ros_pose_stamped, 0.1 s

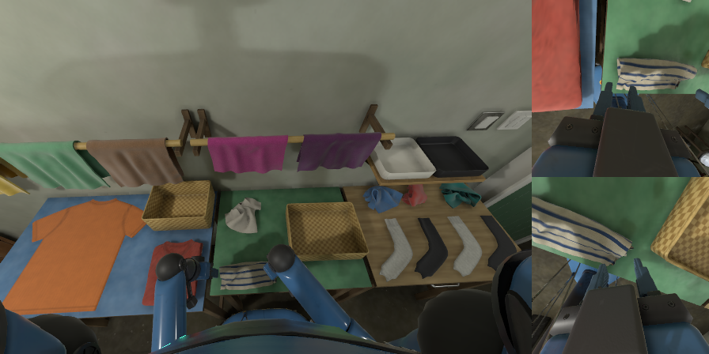R 310 -56 878, 14 0 -99, 57 -82 8, 48. L 301 187 882, 14 -26 -96, -4 -97 26, 29. Base. Head -3 52. Camera 106 -4 1684, 62 -3 -78, -5 -100 0
right_pose: {position: {x: 0.3103, y: -0.0556, z: 0.8777}, orientation: {x: 0.951, y: 0.302, z: 0.067, w: 0.020}}
right_gripper: {position: 0.0477}
left_pose: {position: {x: 0.3015, y: 0.1870, z: 0.8818}, orientation: {x: 0.989, y: -0.010, z: 0.070, w: 0.131}}
left_gripper: {position: 0.0288}
base: {forward: 0.0000, left: 0.0000, turn_left: 0.000}
head: {pan: -0.053, tilt: 0.900}

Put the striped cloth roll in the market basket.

right_pose: {position: {x: 0.3102, y: -0.0557, z: 0.8777}, orientation: {x: 0.951, y: 0.301, z: 0.068, w: 0.020}}
right_gripper: {position: 0.0507}
left_pose: {position: {x: 0.3013, y: 0.1868, z: 0.8815}, orientation: {x: 0.989, y: -0.010, z: 0.070, w: 0.131}}
base: {forward: -0.0001, left: 0.0000, turn_left: 0.000}
